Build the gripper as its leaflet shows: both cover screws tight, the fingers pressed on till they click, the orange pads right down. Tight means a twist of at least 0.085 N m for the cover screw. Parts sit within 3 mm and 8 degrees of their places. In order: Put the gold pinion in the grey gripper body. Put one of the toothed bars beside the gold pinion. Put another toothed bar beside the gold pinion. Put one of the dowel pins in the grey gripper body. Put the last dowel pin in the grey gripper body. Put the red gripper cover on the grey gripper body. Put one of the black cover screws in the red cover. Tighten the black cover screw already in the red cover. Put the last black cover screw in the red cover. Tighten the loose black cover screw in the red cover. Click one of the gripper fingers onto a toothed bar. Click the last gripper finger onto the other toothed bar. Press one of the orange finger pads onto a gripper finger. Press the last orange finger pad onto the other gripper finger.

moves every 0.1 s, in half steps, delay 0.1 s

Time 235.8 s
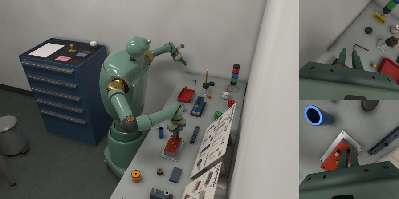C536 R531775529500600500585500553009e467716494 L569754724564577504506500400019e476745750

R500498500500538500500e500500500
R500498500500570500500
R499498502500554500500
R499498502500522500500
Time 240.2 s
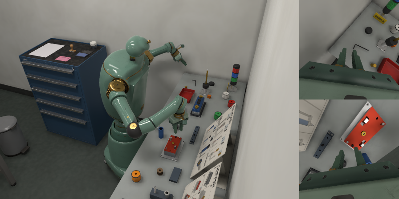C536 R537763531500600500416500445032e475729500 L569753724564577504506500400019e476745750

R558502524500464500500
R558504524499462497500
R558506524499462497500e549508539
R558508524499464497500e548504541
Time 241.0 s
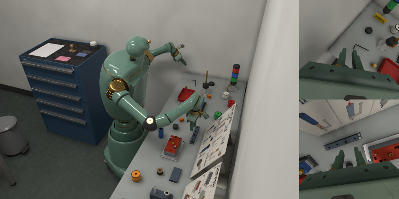C536 R561770540499600500455500411032e495735517 L569754724564577504506500400019e476745750

R511548505499490497500
R502530501
R500514500
hold
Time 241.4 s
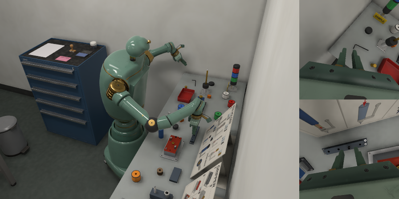C536 R562777541500600500459500409032e496739520 L569753724564577504506500400019e476745750

hold
R498498499
hold
R498500499
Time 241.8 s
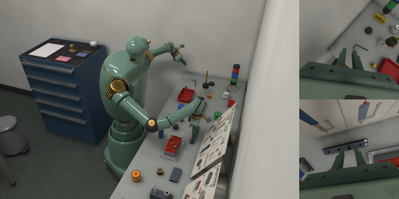C536 R562777541500600500459500409032e495740520 L569754724564577504506500400019e476745750

R500508500
R498516499500500500492
R498520499
R498522499
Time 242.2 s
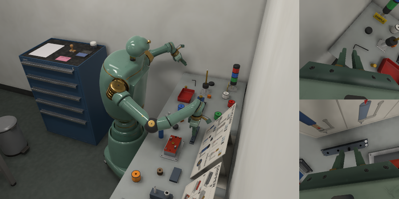C536 R562779541500600500459500409024e495741521 L569754724564577504506500400019e476745750

R499518502
R499512502
hold
hold
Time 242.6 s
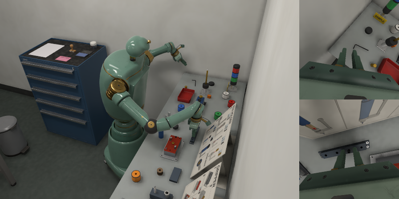C536 R562783541500600500459500409024e494743521 L569754724564577504506500400019e476745750

hold
R498498499500500500476
hold
hold
R500500500
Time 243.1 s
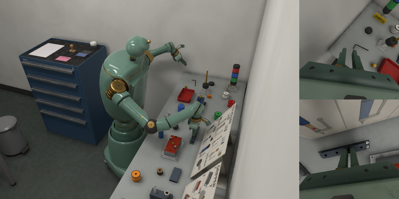C536 R562783541500600500459500409008e494744521 L569754724564577504506500400019e476745750

R500496500
R500492500
R498482499
R498474499
R500470500
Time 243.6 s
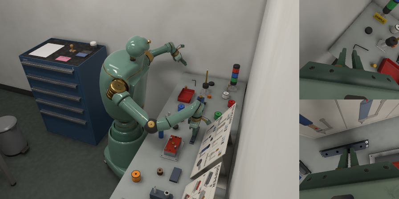C536 R562779541500600500459500409008e495742520 L569754724564577504506500400019e476745750

R500470500
R498478499
hold
hold
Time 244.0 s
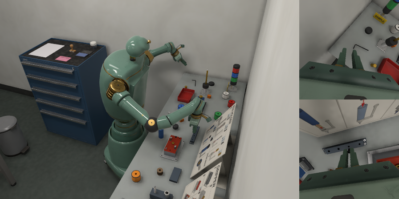C536 R562775541500600500459500409008e495738519 L569754724564577504506500400019e476745750

R499500502
hold
R498488499
R495466497
R483444485
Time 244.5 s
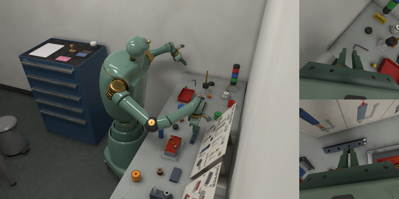C536 R562774541500600500459500409008e495736518 L569754724564577504506500400019e476745750

R464434471500498500500
R443444451
R427466436
R419486429e418480435
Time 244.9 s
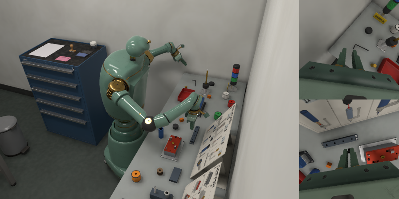C536 R555763535501600500460500408008e490730511 L569754724564577504506500400019e476745750

R414496426
R411498427
R413500428500498500500
R416504427
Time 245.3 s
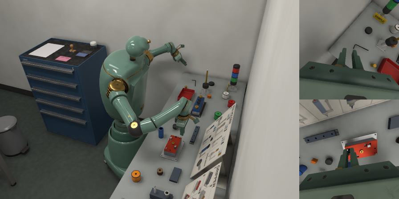C536 R538761520501600500460500408008e472727498 L569754724564577504506500400019e476745750

R417510428
R432516442
R455524463
R477524481
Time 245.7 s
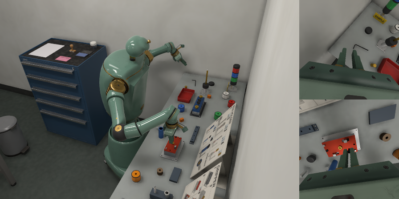C536 R520764505501600500461500408008e450727492 L569753724564577504506500400019e476745750

R493514493
R498504499
hold
hold
hold
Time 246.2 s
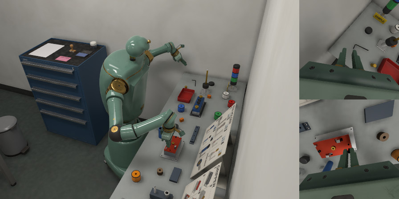C536 R518766503500600500461500408008e449728492 L569754724564577504506500400019e476745750

R504506498
R509514496
R509520496
R507522497
R503518499
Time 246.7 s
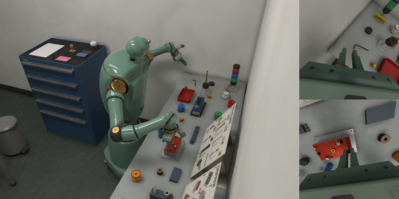C536 R520770503500600500461500408008e450730493 L569754724564577504506500400019e476745750

R502514501
R500510500
R498506499
hold
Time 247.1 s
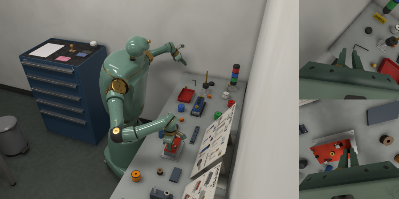C536 R520772502500600500461500408008e450732493 L569754724564577504506500400019e476745750

hold
hold
R500500500500456500500e506516506
R500500500500414500500
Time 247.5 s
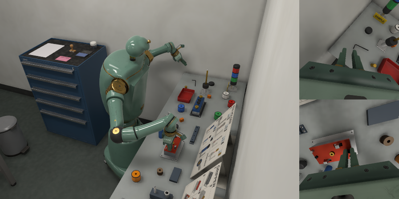C536 R520773502500600500472500404008e450733493 L569753724564577504506500400019e476745750

R499500502500396500500
R499498502500396500500
R499500502500396500500
R500500500500402500500
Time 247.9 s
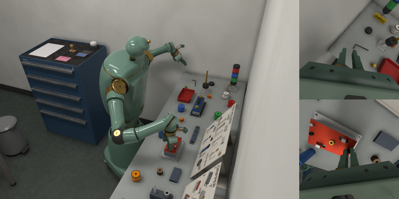C536 R520773503500600500538500407008e451736495 L569754724564577504506500400019e476745750

R500504500500438500500
R500506500500478500500
R498508499
R500508500
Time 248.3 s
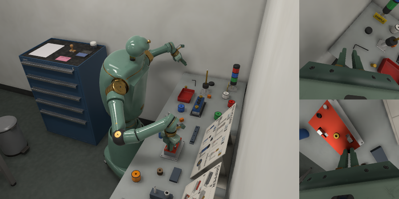C536 R520774503500600500569500427008e452740496 L569754724564577504506500400019e476745750

R500506500
R500508500500508500500
R500508500500546500500e496502500
R500508500500586500500e495494497
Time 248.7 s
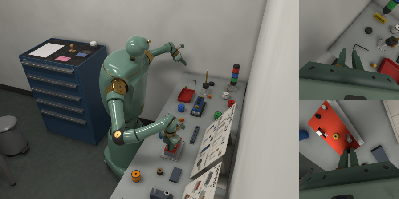C536 R520774503500600500564500424008e451740496 L569754725564577504506500400019e476745750

R500508500500608500500
R500508500499612502500
R500508500501612503500
R500508500502614501500
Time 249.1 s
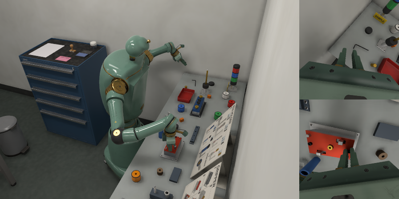C536 R520774503500600500494500400008e450736495 L569754725564577504506500400019e476745750

R501508498500614500500
R501508498499614502500
R501508498499612502500
R501508498500612500500
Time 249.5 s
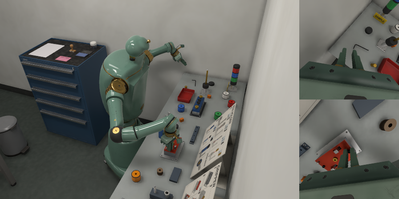C536 R520774503500600500417500445008e450730493 L569754725564577504506500400019e476745750

R501508498500614500500
R501508498499614502500
R501508498501614503500
R501506498500612500500
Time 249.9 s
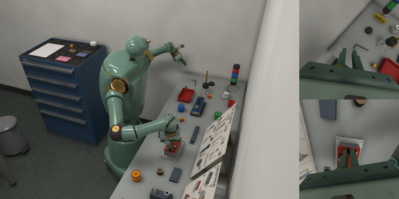C536 R520774503500600500403500523008e449727492 L569754725564577504506500400019e476745750

R501506498500612500500
R499506497500614500500
R499506497500614500500
R501506498500612500500
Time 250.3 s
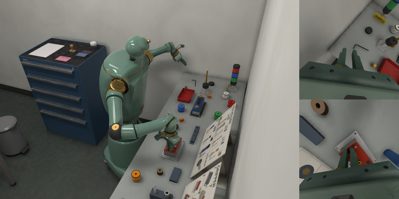C536 R520774503500600500442500581008e449725491 L569754725564577504506500400019e476745750

R501506498500612500500
R501506498502614501500
R499506497502614501500
R499506497500614500500
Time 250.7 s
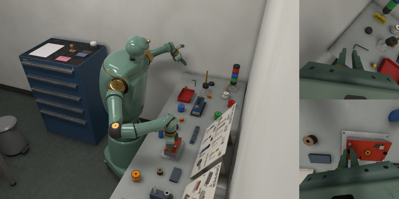C536 R520774503500600500529500596008e449722491 L569754725564577504506500400019e476745750

R501506498499614502500
R501506498500612500500
R501506498500612500500
R501506498500614500500
